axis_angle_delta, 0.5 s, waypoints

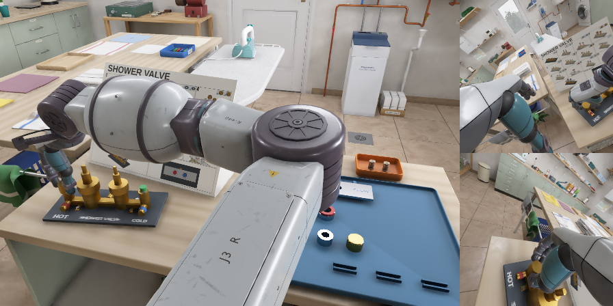R 726 191 72, 1 0 -100, 55 84 0, 30, tips 21 33 153, 34 83 154, 9 84 155. L 674 349 314, 0 0 -100, -100 0 0, 119, tips 21 14 152, 30 -130 154, 6 -130 154. Camera 165 -341 547, 84 19 -51, 22 -98 -1

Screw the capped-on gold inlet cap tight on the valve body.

right position: -0.1 -0.1 -0.1; rotation: 0.08 0.21 -0.97 1.7; gripper: 2.1; thumb: 0.0 0.3 0.1; index: 0.0 -0.3 0.0; middle: 0.0 -0.5 0.0
left position: 0.0 0.0 0.0
